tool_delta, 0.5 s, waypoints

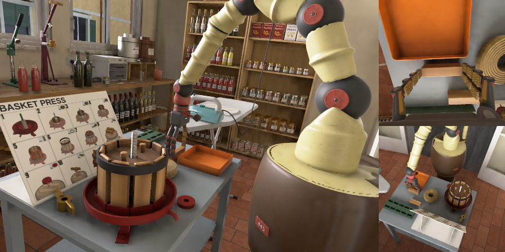R -8 424 1035, 0 100 0, -45 0 -89, 109. Base. Camera 460, 3 29 96, 99 -11 0

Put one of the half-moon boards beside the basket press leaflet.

R500500500500500500515 B500500500
